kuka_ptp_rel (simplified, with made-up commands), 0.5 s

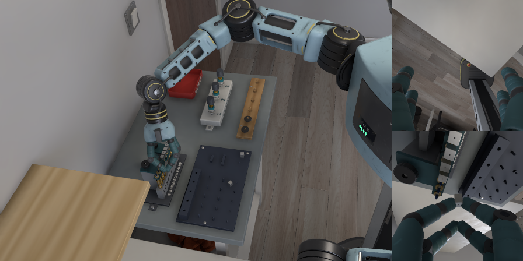R joints 99 60 -115 80 -58 62 23, 543 -307 139, 11 42 -90, -97 26 0, 4, tips 19 -8 129, 19 11 130, -19 5 130, -19 -4 130. L joints 151 46 -147 109 -55 75 -52, 442 260 285, 0 0 -100, 0 -100 0, 112, tips 19 66 131, 19 -66 131, -19 -66 131, -19 66 131. Torso joints 777. Base. Camera 628 460 1072, -16 -66 -73, -93 35 -11

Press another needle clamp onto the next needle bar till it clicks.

R: PTP_REL {A1 1.27, A2 1.03, A3 -1.78, A4 1.06, A5 -4.13, A6 -5.66, A7 14.47}
R: GRIP(0.0)
L: PTP_REL {A1 0.05, A2 0.04, A3 -0.02, A4 0.07, A5 -0.02, A6 -0.01, A7 0.03}
